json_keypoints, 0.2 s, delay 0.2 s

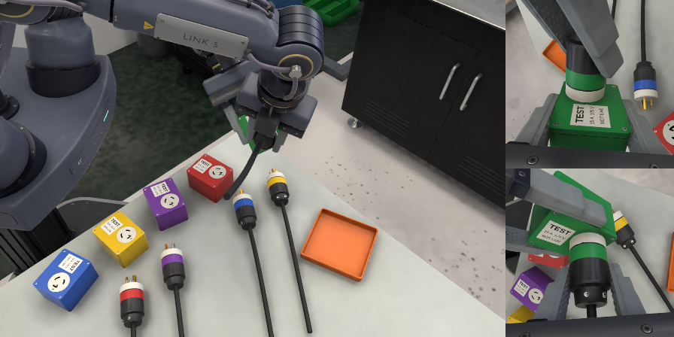R 554 -93 186, -17 20 -97, 96 -21 -21, 37. L 542 -46 160, 51 -48 -72, -86 -32 -40, 60. Camera 602 -593 696, -9 64 -76, 99 14 1
{"right": {"points": [573.8, -116.9, 301.4, 526.7, -87.3, 191.4, 580.9, -98.9, 179.6]}, "left": {"points": [480.8, 10.8, 246.2, 507.6, -58.9, 144.2, 576.2, -33.7, 176.2]}}

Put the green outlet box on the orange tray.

{"right": {"points": [589.8, -122.4, 297.6, 544.9, -89.5, 190.8, 562.9, -96.8, 183.0]}, "left": {"points": [480.2, 9.7, 247.2, 511.8, -58.7, 147.4, 571.7, -36.9, 175.9]}}
